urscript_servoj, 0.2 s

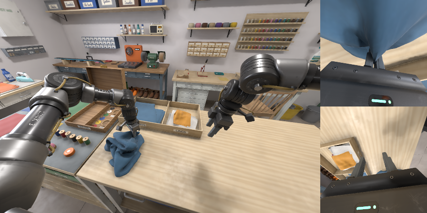R joints 117 24 -104 105 -70 20 83, 526 -125 1083, 8 17 -98, -100 0 -8, 50. L joints 103 32 -125 91 -61 10 112, 560 299 889, 0 0 -100, 59 81 0, 5. Torso joints 737. Base. Camera 136 20 1451, 80 19 -57, 23 -97 0
servoj([2.0439, 0.4213, -1.8206, 1.8261, -1.2173, 0.3471, 1.4456]) # right
rq_move(139) # right
servoj([1.7926, 0.5592, -2.1877, 1.5928, -1.0693, 0.1804, 1.9602]) # left
rq_move(244) # left
set_torso([0.737])
set_base([0.000, 0.000, 0.0000])

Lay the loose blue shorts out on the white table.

servoj([2.0447, 0.4275, -1.8190, 1.8372, -1.2176, 0.3447, 1.4503]) # right
servoj([1.8253, 0.5688, -2.1821, 1.6277, -1.0884, 0.1905, 1.9440]) # left
rq_move(255) # left
